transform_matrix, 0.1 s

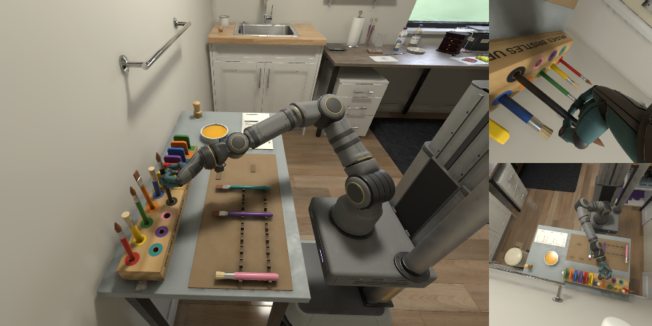R 648 40 156, 98 -13 -16, 14 99 0, 2, tips 15 28 90, 15 47 91, 6 38 53. Base. Camera 424 461 577, 1 -75 -66, -100 -2 1
matrix: -0.159 0.135 0.978 0.648 0.026 0.991 -0.133 0.040 -0.987 0.005 -0.161 0.156; gripper: 0.002; thumb: 0.015 0.028 0.090; index: 0.015 0.047 0.091; middle: 0.006 0.038 0.053
base: 0.000 0.000 0.000

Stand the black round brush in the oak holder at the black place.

matrix: -0.158 0.135 0.978 0.648 0.025 0.991 -0.133 0.040 -0.987 0.004 -0.160 0.151; gripper: 0.000; thumb: 0.015 0.034 0.087; index: 0.017 0.041 0.088
